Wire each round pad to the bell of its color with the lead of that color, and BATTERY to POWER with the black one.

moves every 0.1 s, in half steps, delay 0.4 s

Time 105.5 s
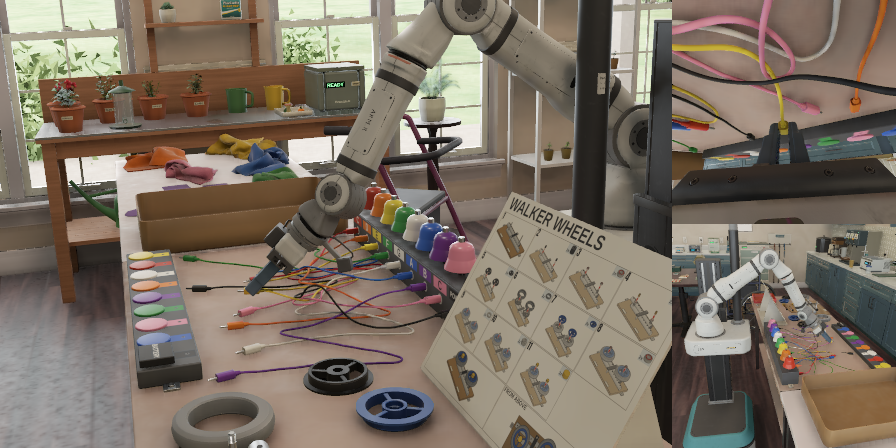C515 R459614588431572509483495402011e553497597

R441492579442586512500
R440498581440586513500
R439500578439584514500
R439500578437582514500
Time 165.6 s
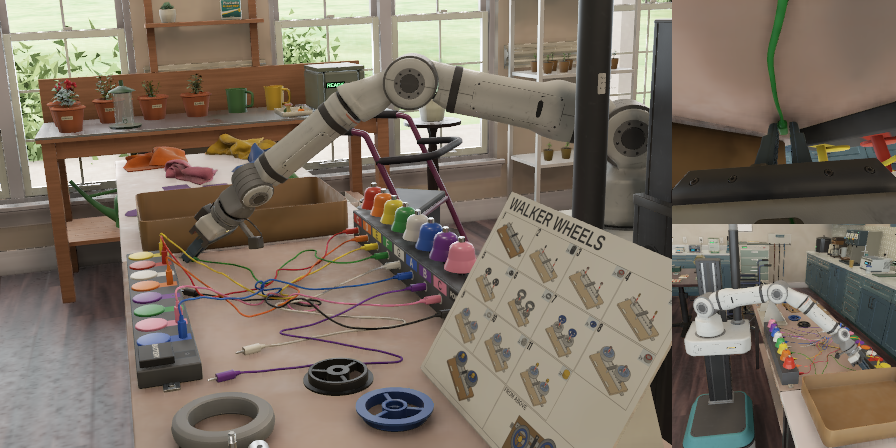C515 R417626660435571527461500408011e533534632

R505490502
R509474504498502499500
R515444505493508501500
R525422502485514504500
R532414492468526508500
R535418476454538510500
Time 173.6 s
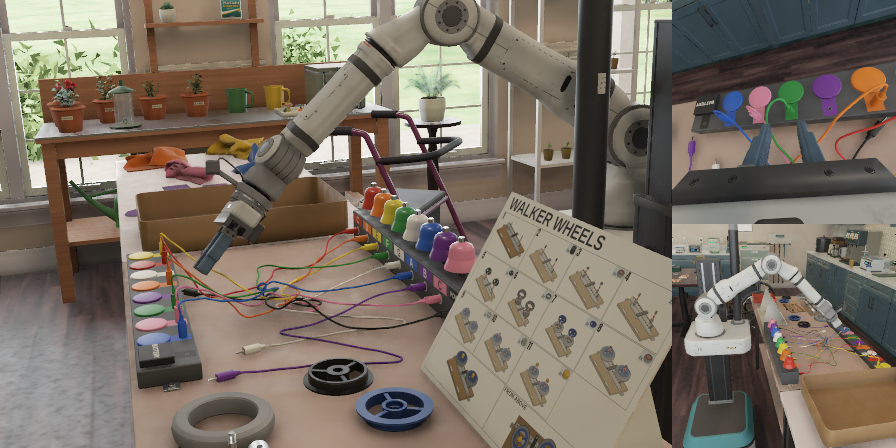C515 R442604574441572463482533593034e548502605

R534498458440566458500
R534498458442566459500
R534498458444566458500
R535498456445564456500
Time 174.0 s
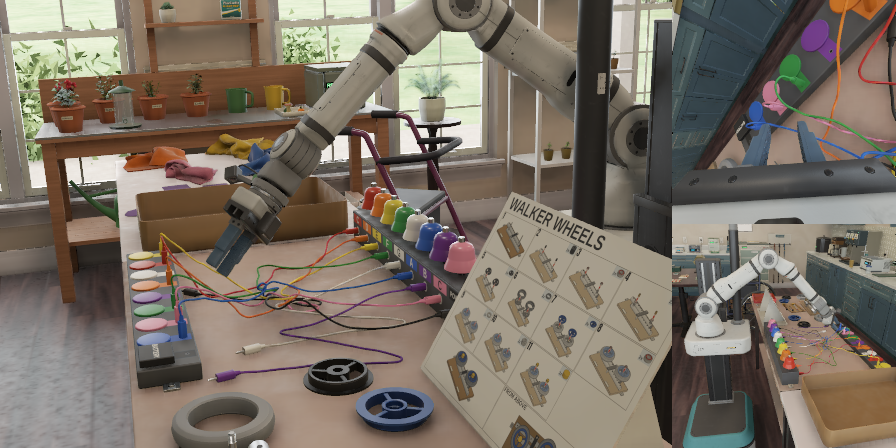C515 R449603565444572460538566565034e552498602

R534496458443564455500
R534496458443564455500
R534498458445564456500
R531498459451560458500
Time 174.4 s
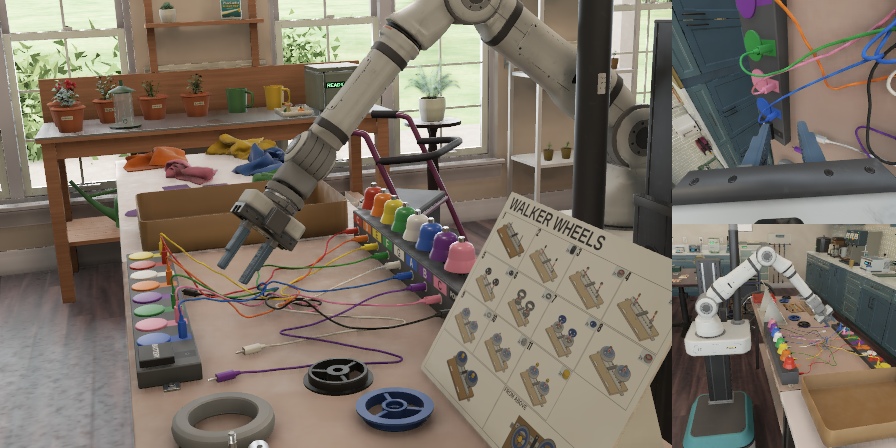C515 R457603556446572457577563508034e555495598

R529496465455554463500
R520498474468540473500
R514500484479524482500
R505500493491510491500
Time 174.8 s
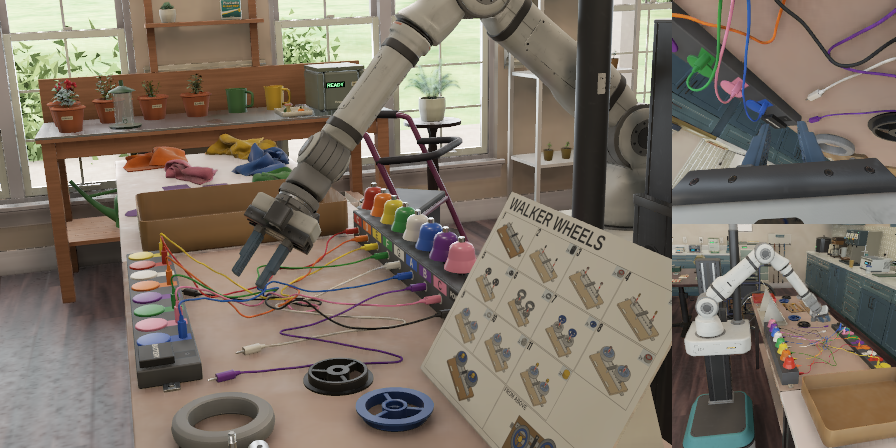C515 R464602547448572454582527449034e558493594

hold
R500500500500500500500
hold
hold
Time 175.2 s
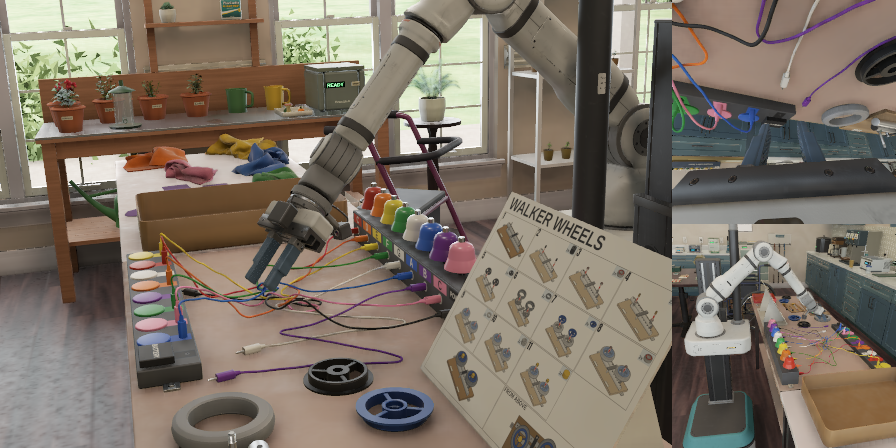C515 R468602542448571452568500426034e559492592

R500512496500504500492
R495530491500508500500
R491556485500510500500
R486574483500510500500
R482582486500510500500
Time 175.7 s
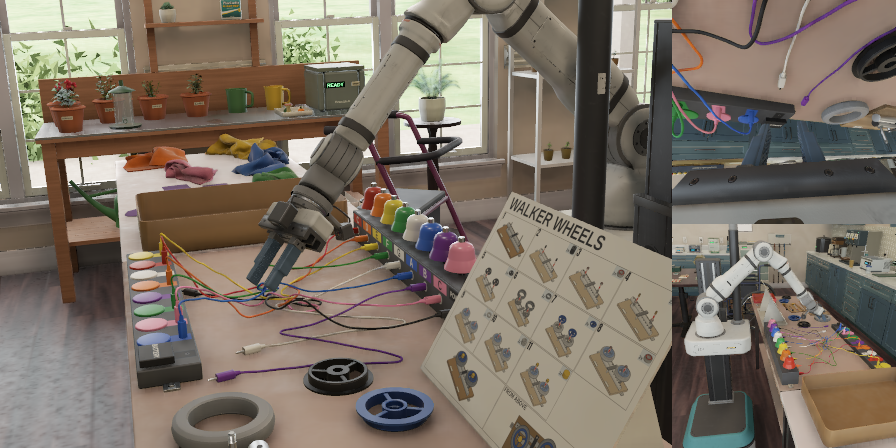C515 R468602542448571453567500425034e559493592

R483578490502510501500
R487556494
R493530495
R496512498
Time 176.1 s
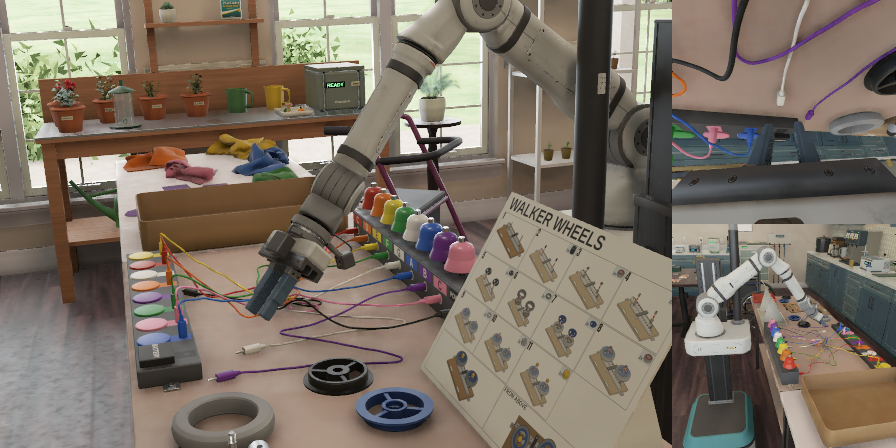C515 R465617539445572457561499421026e553502586

R498506499
hold
R500502500500500500474
hold
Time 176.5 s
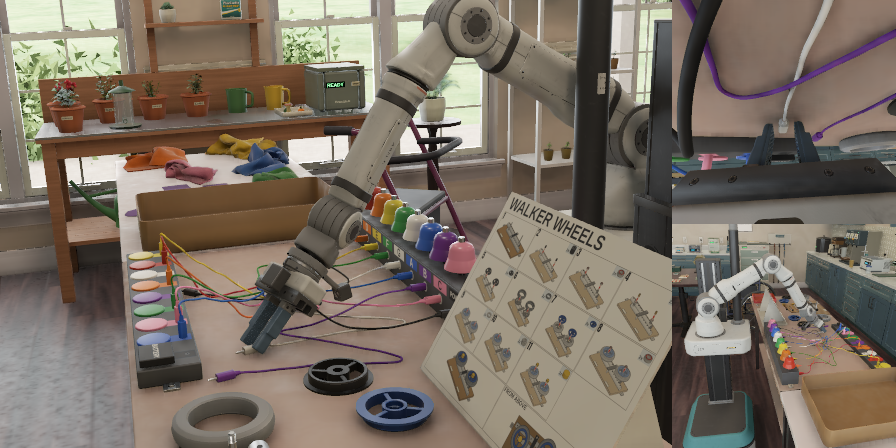C515 R463625538444572459559500419026e549509584

hold
R497502503
hold
hold
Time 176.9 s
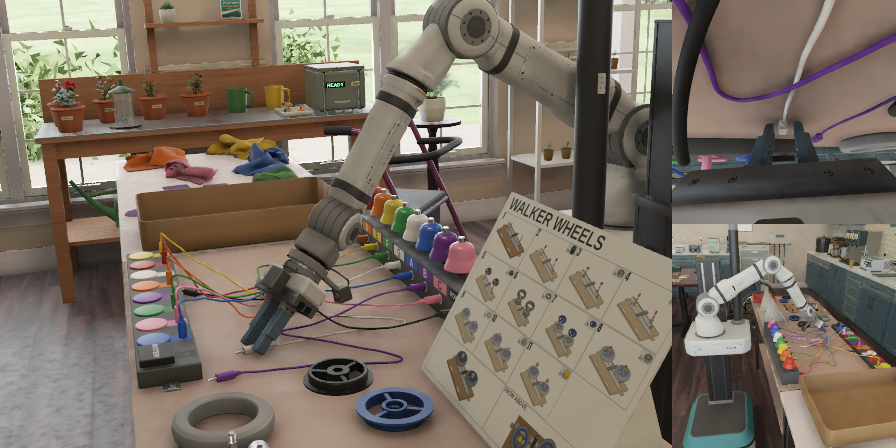C515 R464625537444571459559500419015e549509584

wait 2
R500490500
R502472501
R505442502505492504500
R508420506513480510500
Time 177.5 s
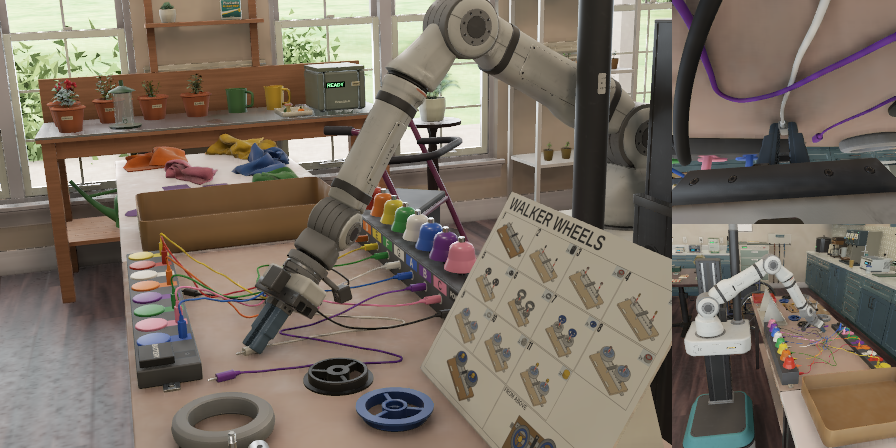C515 R463625537443571459559500419011e549509584

R503408519526466520500
R495414535538454528500
R480438561546448534500
R465464583550446535500
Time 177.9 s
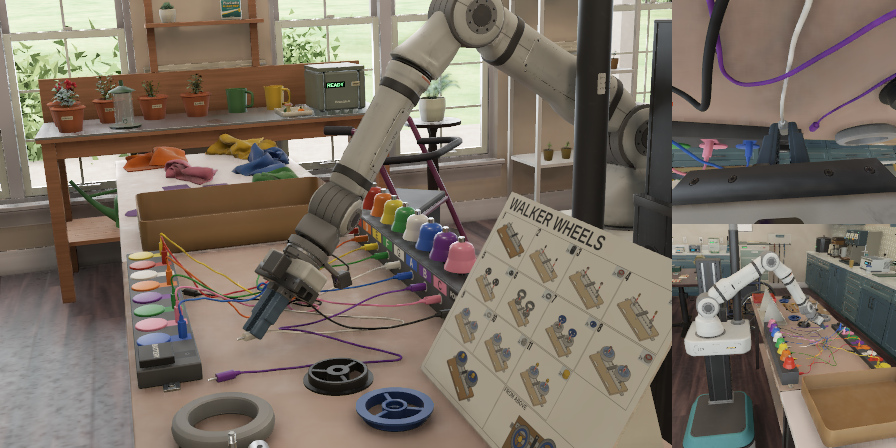C515 R464615538444571458564506424011e553502586

R457486597552446536500
R452494603554448537500
R451498605554448535500
R451500605555448533500
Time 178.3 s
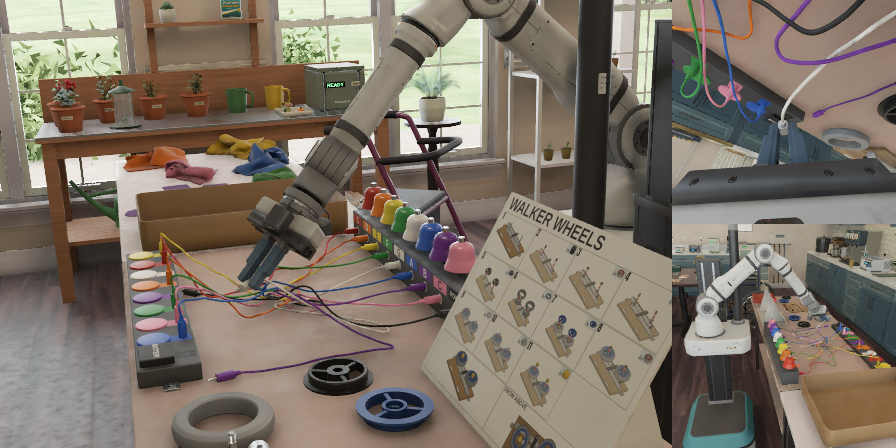C515 R460601550442571460581542459011e557493594

R453500606558448532500
R453500606558448532500
R451498605559448530500
R451500605561448529500
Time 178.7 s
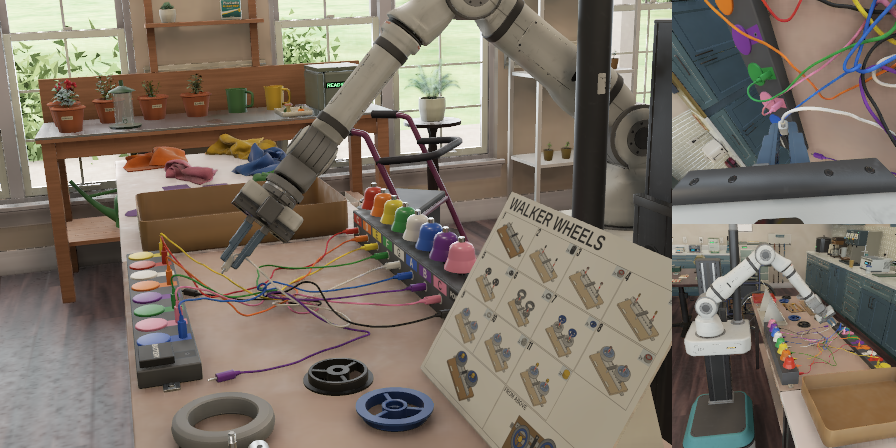C515 R450600572439571464572568513011e553495605

R453500606564448528500
R453498606565448527500
R453500602566448525500
R454506593566448523500
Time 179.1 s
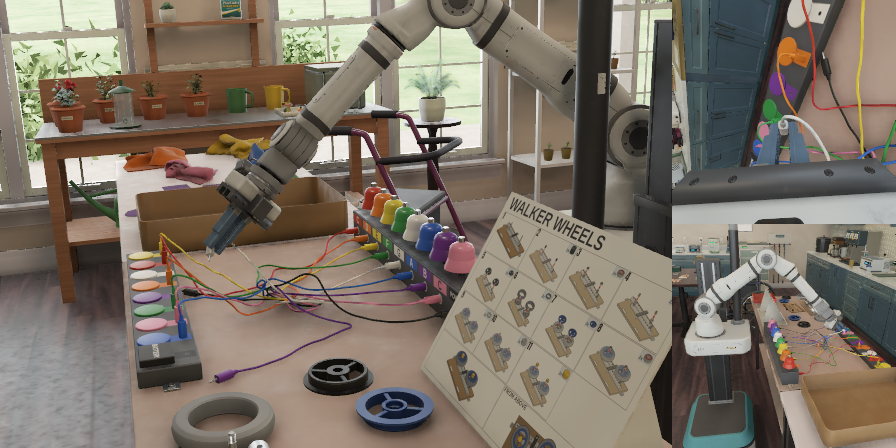C515 R440601594436571470540564566011e549499615

R458524569559452520500
R459544543551458514500
R452548514534472508500
R448540494518484504500
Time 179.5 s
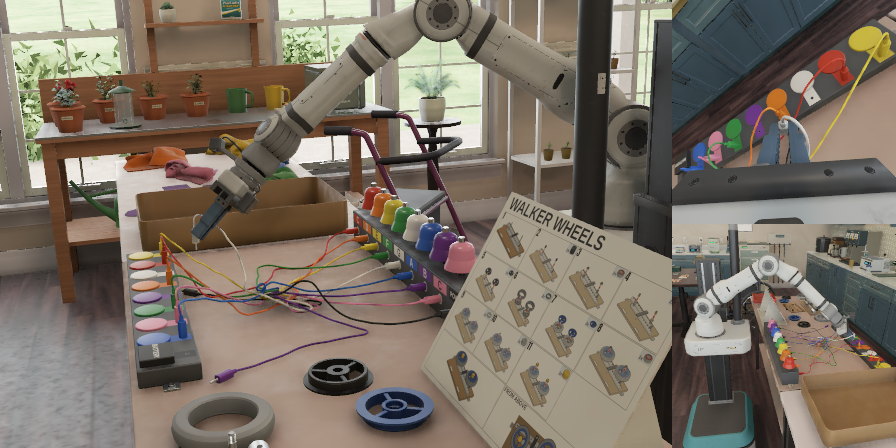C515 R429601616434571478498528596011e545505623

R456520487
R468506488
R483498495499500502500
hold
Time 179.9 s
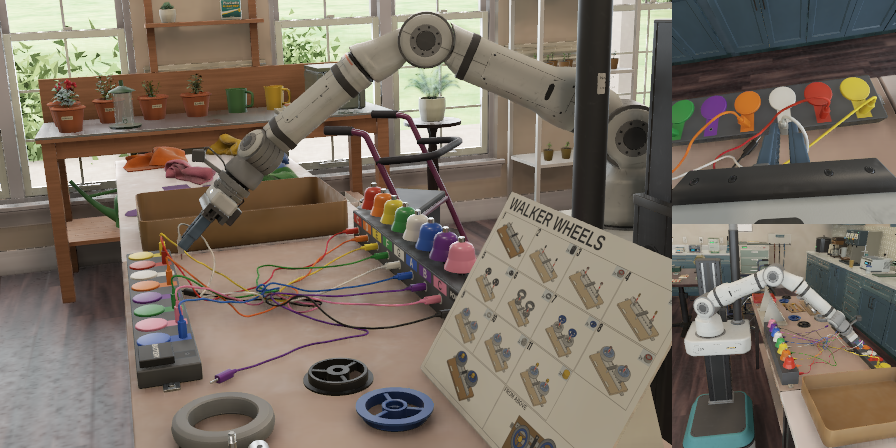C515 R420610621433572481474501597011e538519625

hold
hold
hold
hold
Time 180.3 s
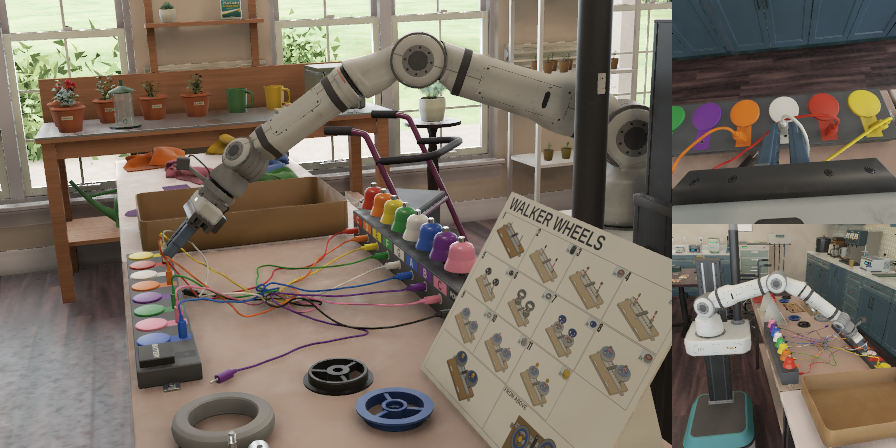C515 R415611619433572481473501596011e536523624

R502508501
R502516501
R500522500
R500520500
R501522498
R500524500501500498500
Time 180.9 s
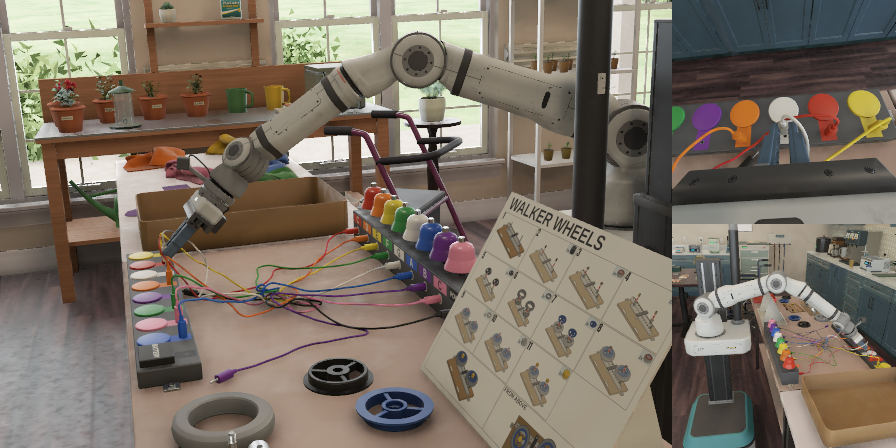C515 R415612619433572481473501596011e536524624

R500532500502500496500
R500534500
R500534500
hold
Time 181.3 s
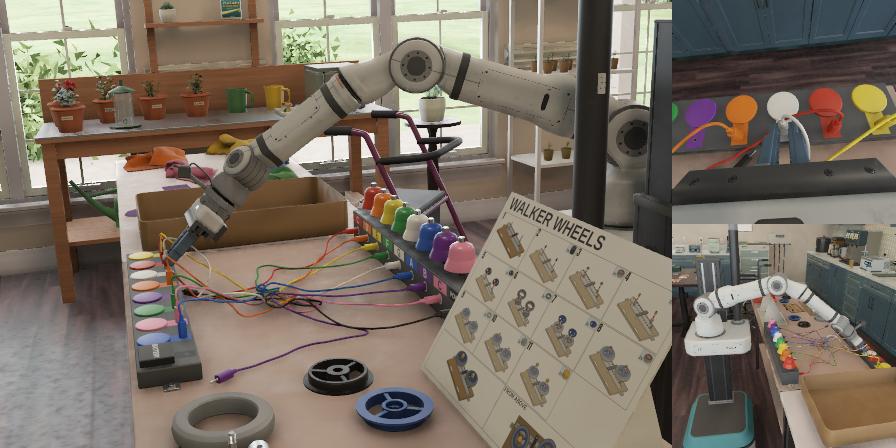C515 R415616619433571481473500596011e535527624

R500526500
hold
R500524500
R500518500
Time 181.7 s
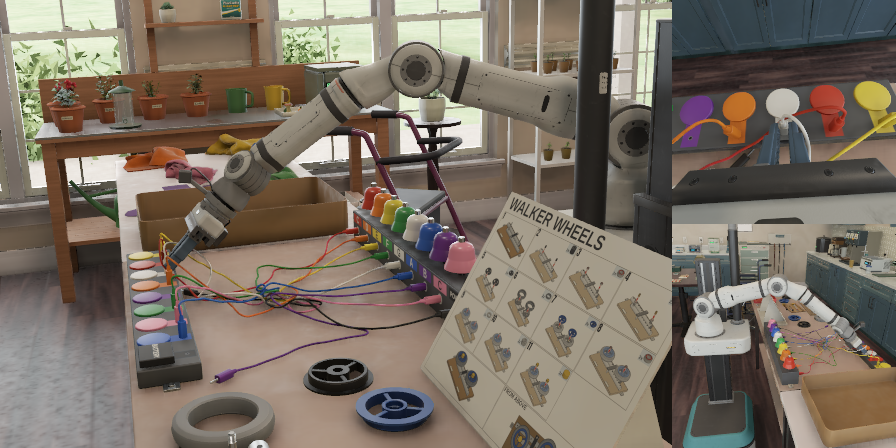C515 R415618619433571481473500596011e534528624

R500510500
R500504500501500498500
R500498500
hold
hold
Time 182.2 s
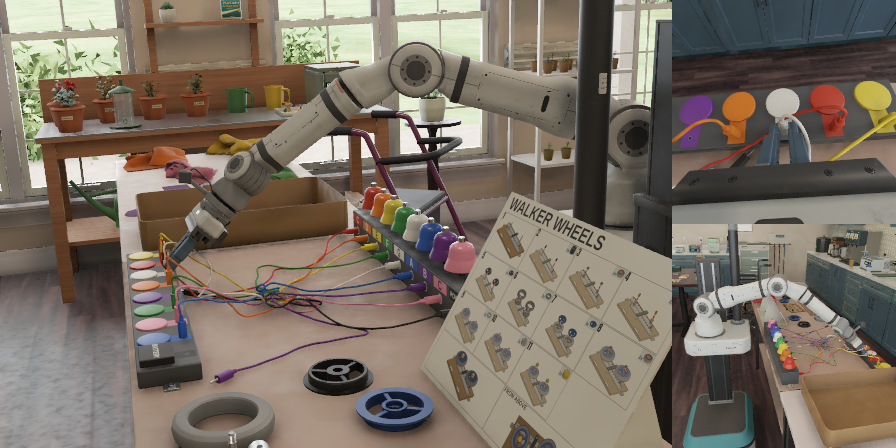C515 R415618619433572481473500596011e534527624

hold
hold
R500498500500500500510
hold
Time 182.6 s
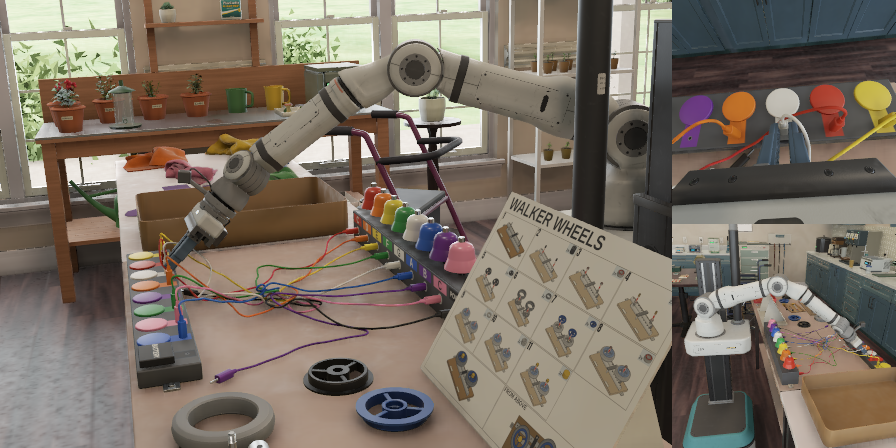C515 R415618619433572481473500596011e535527624

hold
hold
hold
hold
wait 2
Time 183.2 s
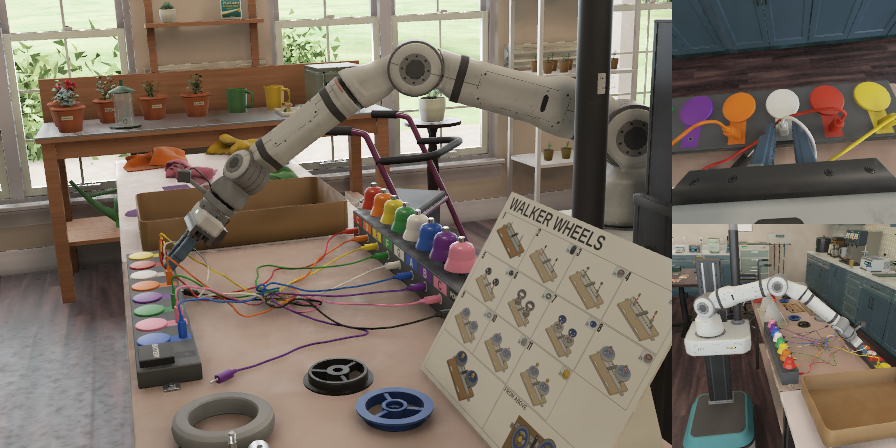C515 R415617619433572481473500596020e535527624

R510490502
R520478504497502501500
R535458505490510498500
R548446500479518493514
R556444477466530487500
R556456448453542482500
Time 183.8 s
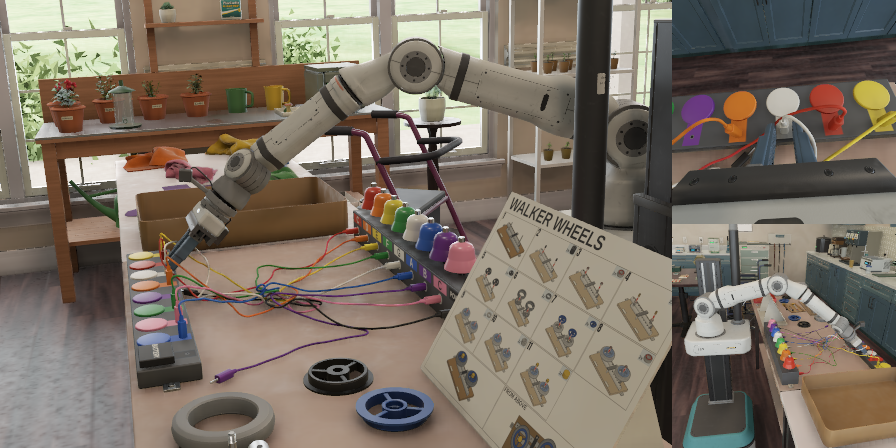C515 R417615620433572481474501596020e536524624

R547476418444548478500
R540490400441548474500
R535498391442548472500
R534498388444548473500
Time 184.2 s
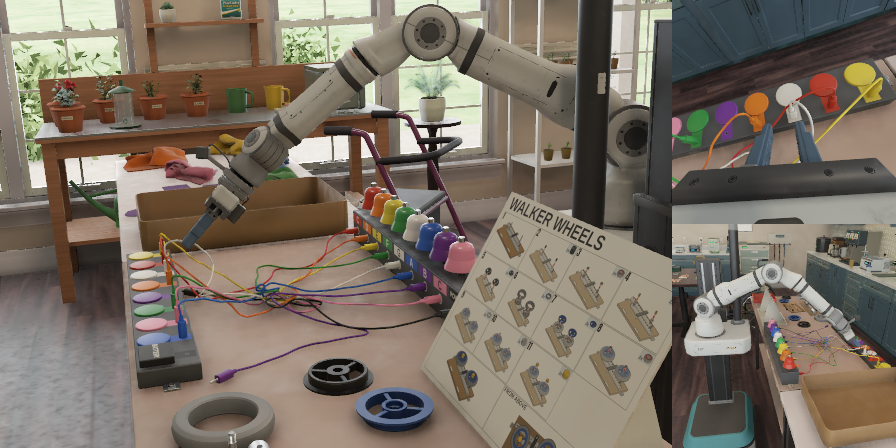C515 R428605615435573479496525597034e543508623

R533498390445548471500
R533498390446548469500
R532498389447550468500
R533500390447550468500
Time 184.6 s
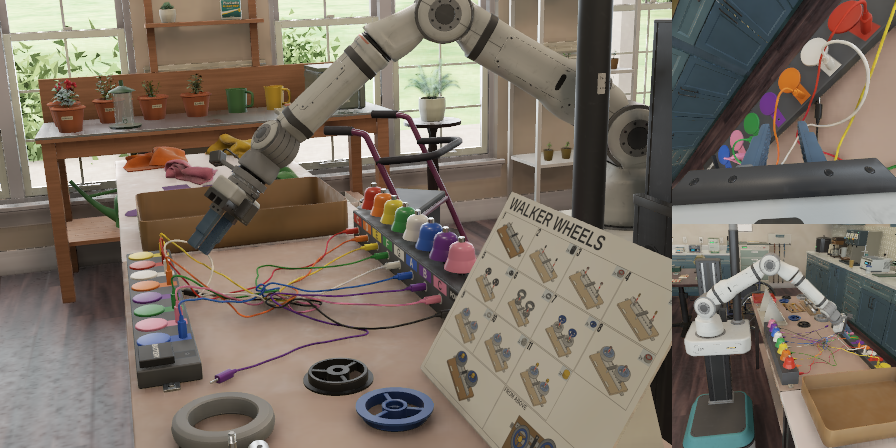C515 R436603593440574471536558573034e546503613

R533498392449548467500
R533498392450548465500
R532496389450548465500
R532496389450548465500
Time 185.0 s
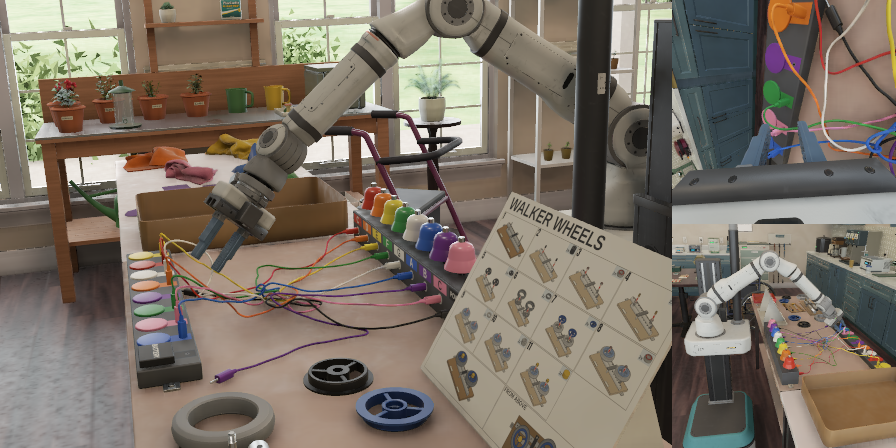C515 R443603569445575463570566528034e549501603

R533496392451548463500
R532498394453546462500
R529498399457542464500
R527498409463538466500
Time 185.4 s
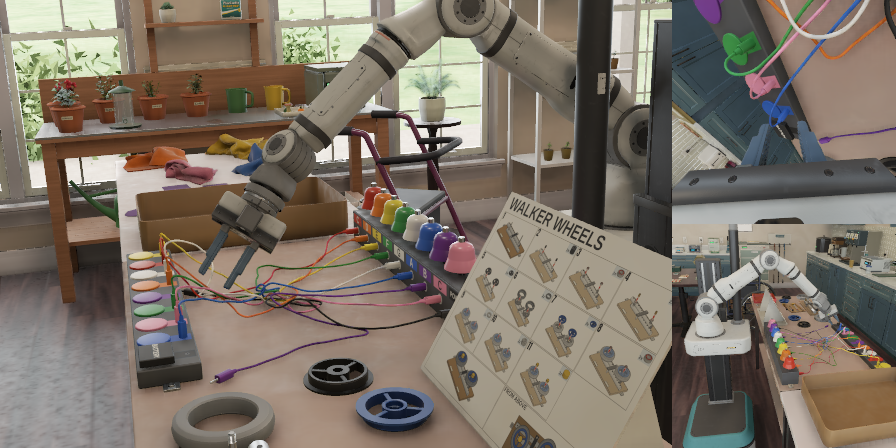C515 R450602546449574456586546479034e551501594

R520496435472528474500
R512496459483518484500
R505498483491508491500
hold
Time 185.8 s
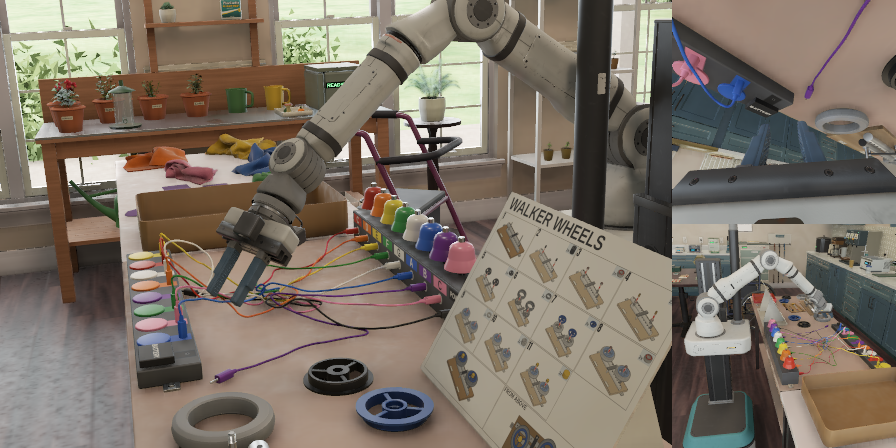C515 R457602525454572449581511442034e553503584

R499500502
hold
R500502500500500500490
R501512498
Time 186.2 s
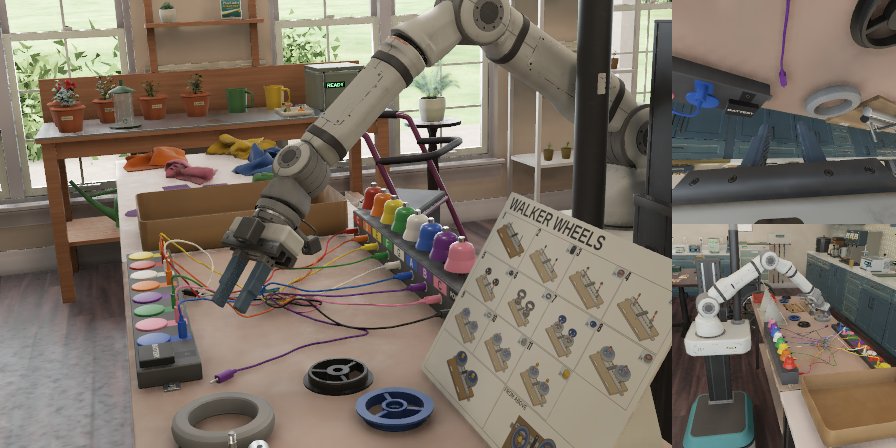C515 R458602519455571446576499435034e553504582

R500528496500498500500
R496554489
R491576485499496502500
R489584484
R489580484500496500500
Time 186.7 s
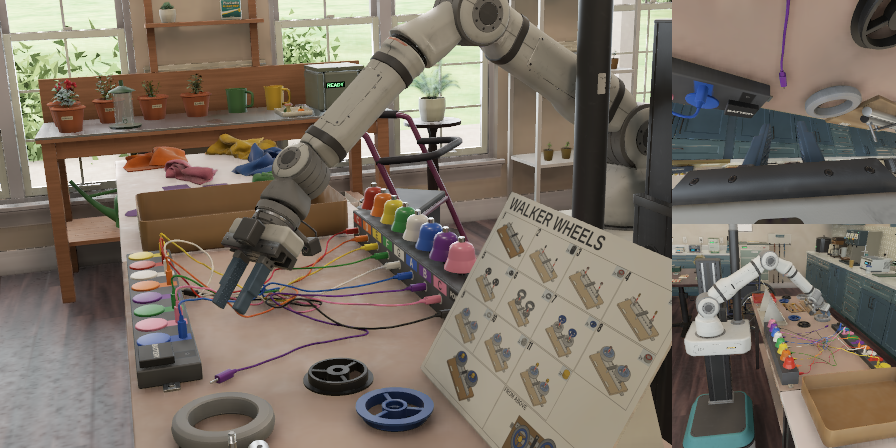C515 R459603519455571446576499435024e552506582

R492556488
R494530493
R496512498
R500508500
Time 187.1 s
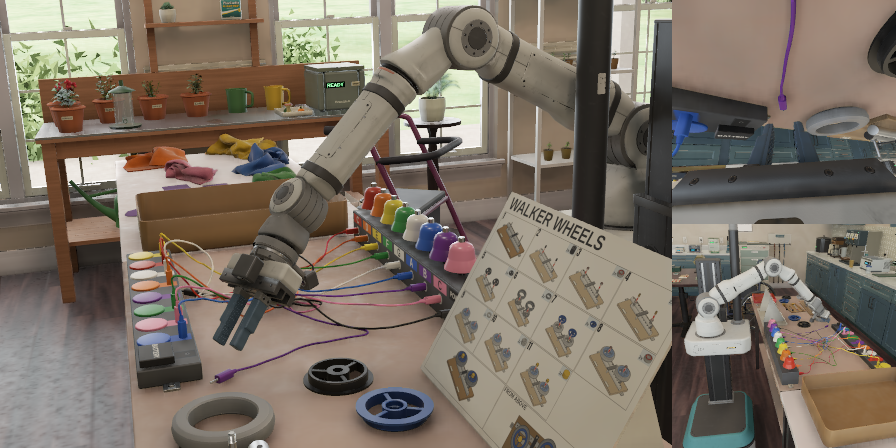C515 R457621516456571445578499438024e546518578

hold
hold
hold
R500504500500500500476
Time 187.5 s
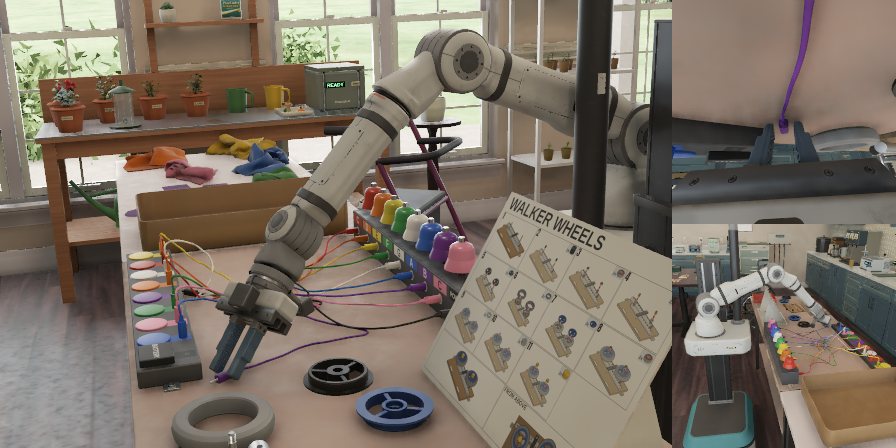C515 R456626515457571445578499438024e545522577

hold
hold
hold
hold
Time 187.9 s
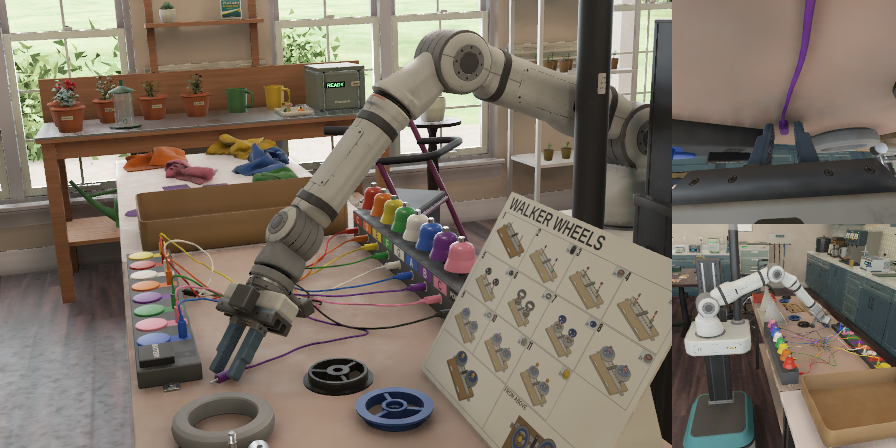C515 R456626515456571445578500438024e545522577

hold
hold
hold
R504490500
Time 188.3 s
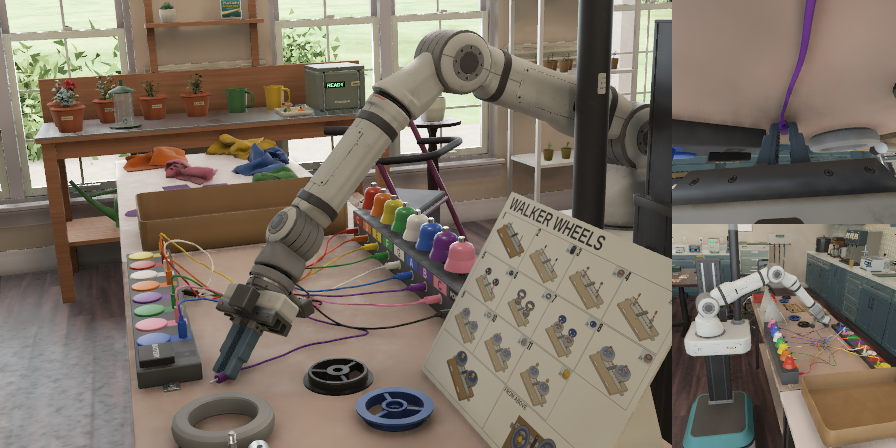C515 R456626515456571444578500438011e545522577

R510474502502500501500
R522446505507492505500
R530424511516484509500
R529416524528470517500
R524420539541458527500
R508440567550452531500
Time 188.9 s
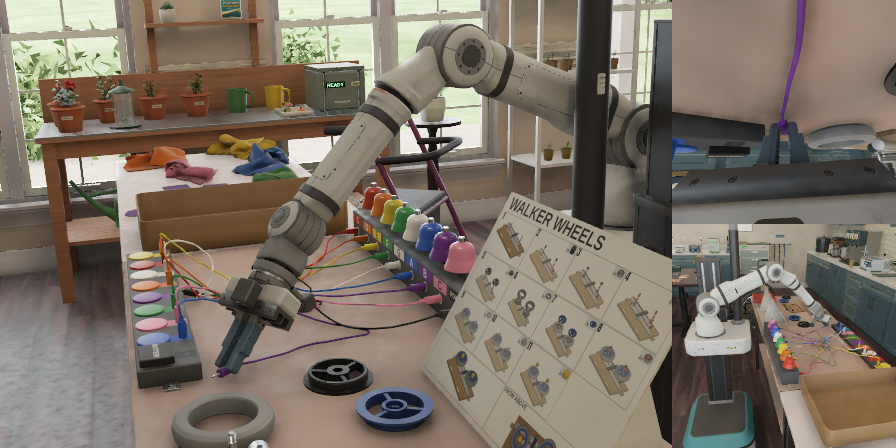C515 R458620515457571445580502440011e547517578

R491462590556450531500
R474484609561452531500
R466496616563452530500
R463500617564454528500
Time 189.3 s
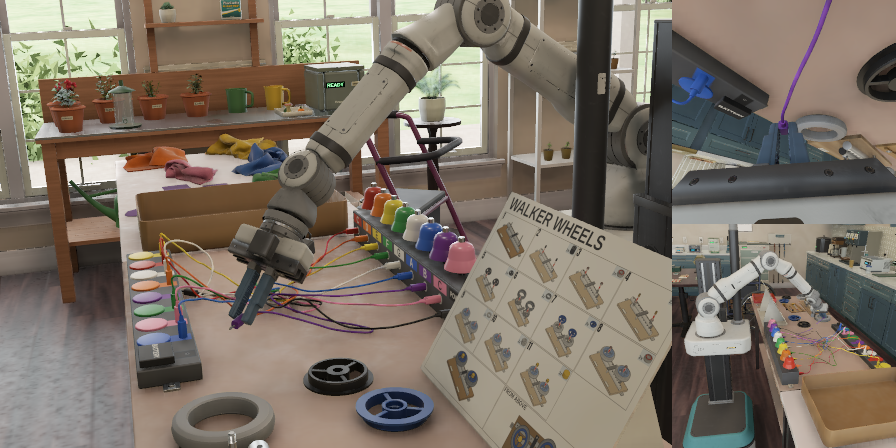C515 R462604524457577453590530468011e555502583

R463500617565454527500
R463500619566454525500
R461500618566454523500
R461500618565454520500
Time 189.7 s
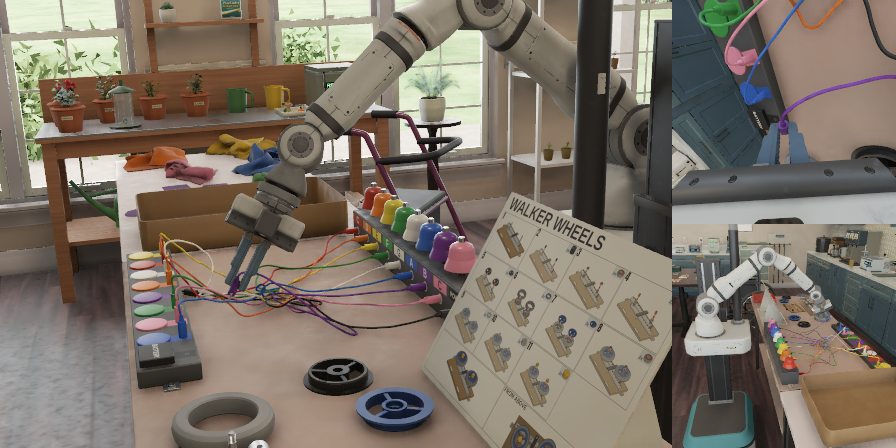C515 R456602547453584473583552519011e555498589

R458498615566454518500
R446496598564452518500
R431496577563452517500
R420502543553456513500
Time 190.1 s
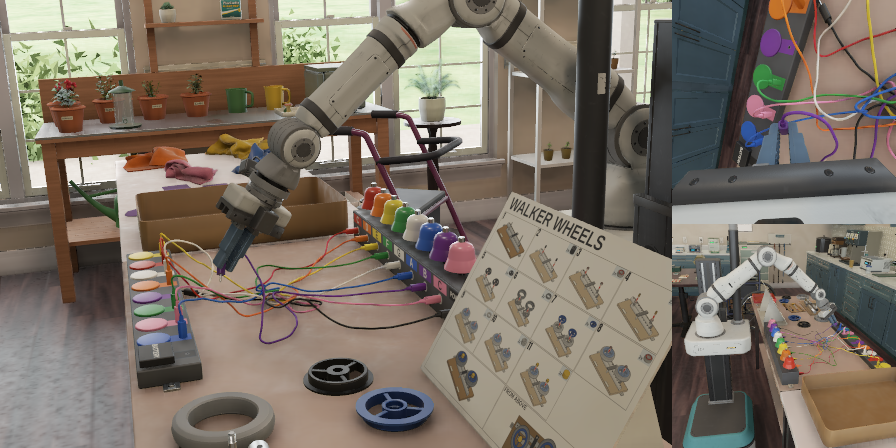C515 R448602572444583495558544568011e553497595

R416510511542464508500
R432530496527476503500
R456546491513488501500
R478544495504496502500
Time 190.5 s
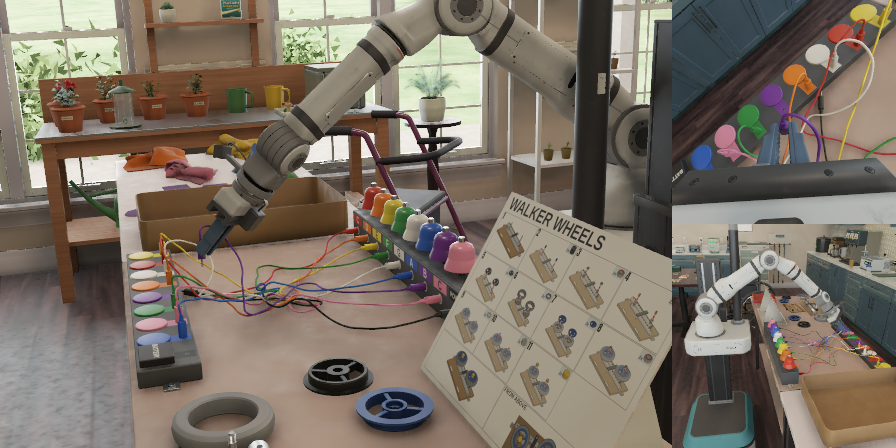C515 R434601588434575508525512596011e548503599

R495532498
R501516498
hold
hold
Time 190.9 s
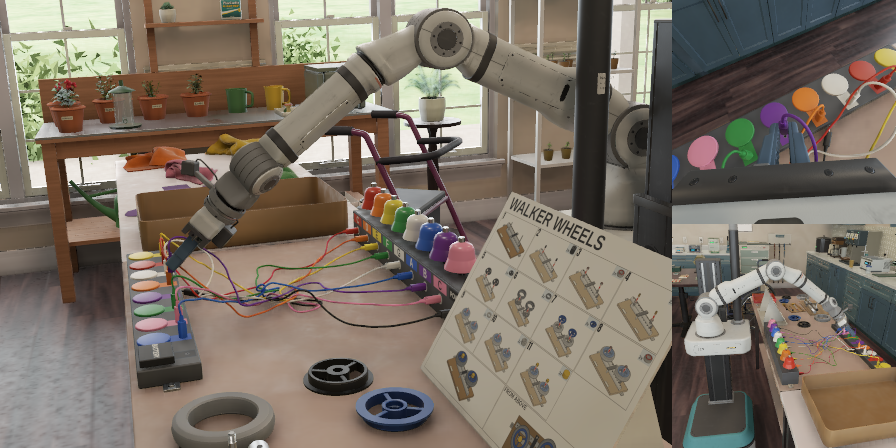C515 R424609587432573510514500599011e541516598

R500500500
R500502500
R500508500
R502516501
R502520501
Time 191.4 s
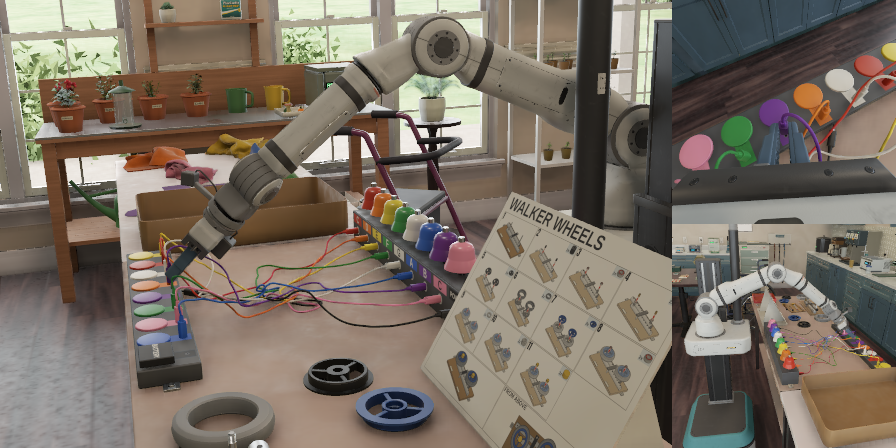C515 R424611587432572510514500599011e540517598

R502522501
R500522500
R500526500
R500530500499500497500
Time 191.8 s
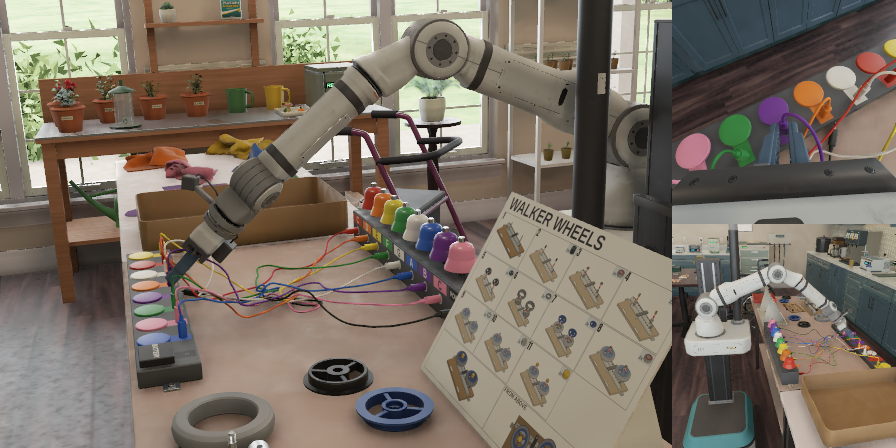C515 R424614587432572510514500599011e540518598

R500534500
R500532500500500496500
hold
hold
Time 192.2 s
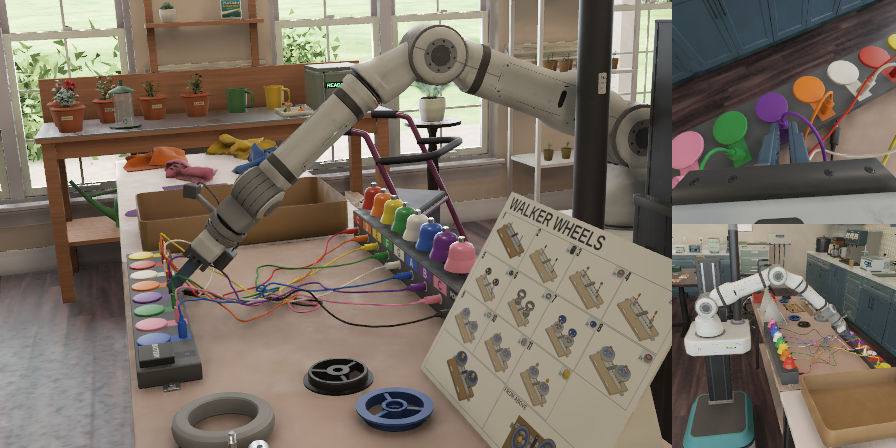C515 R424617587431572510514500599011e539521597

R500518500
R500510500499500497500
R500504500
R500498500500500500500
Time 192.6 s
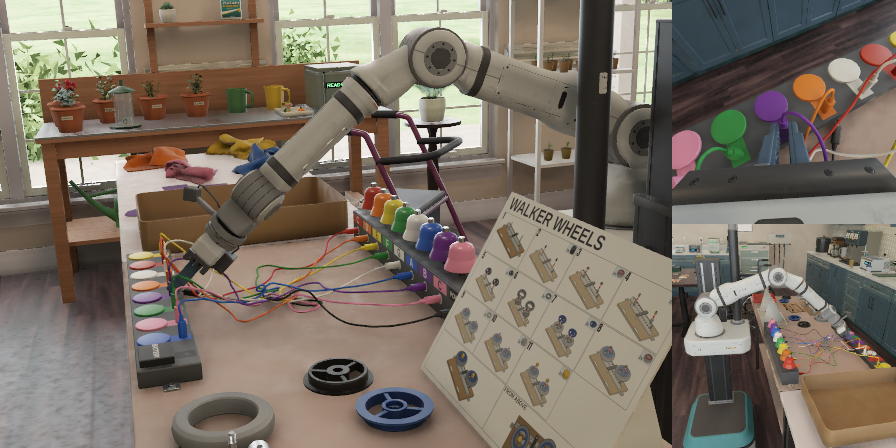C515 R424618587431572510514500599011e538521597

hold
hold
hold
hold
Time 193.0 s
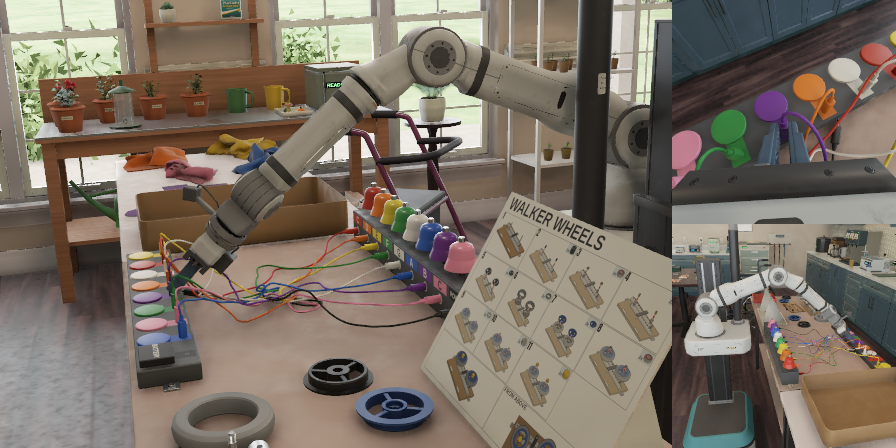C515 R424618587432572510514500599011e539521597

hold
R500496500
hold
hold
R500496500500500500510
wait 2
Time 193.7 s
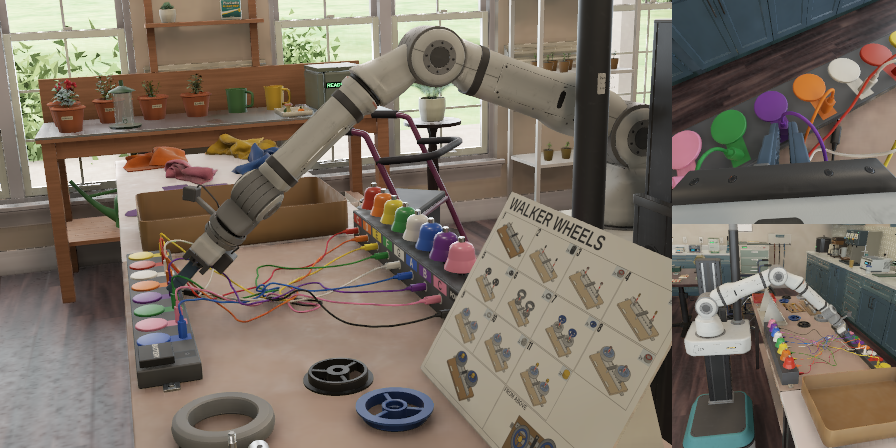C515 R424618587432572510514500599011e539521597

hold
hold
hold
hold
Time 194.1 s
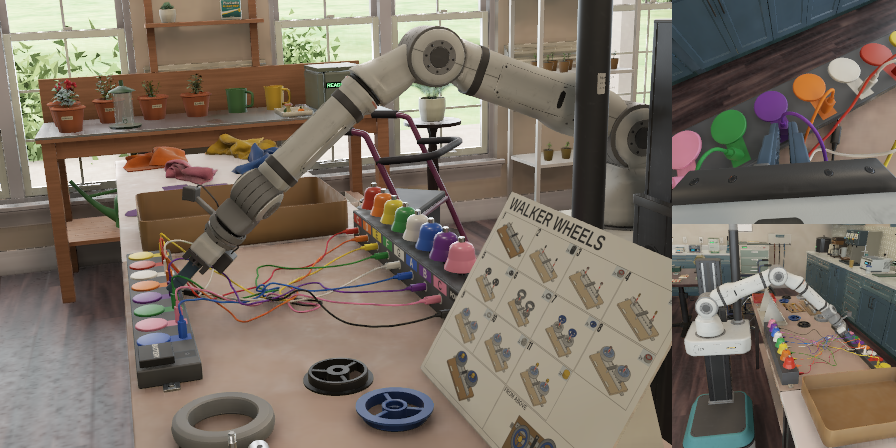C515 R424617587432572510514500599016e539520597

hold
R500500500
R503498499
R507490499
R517480497502498501500
R533462495512490499500
R546448494521480496513
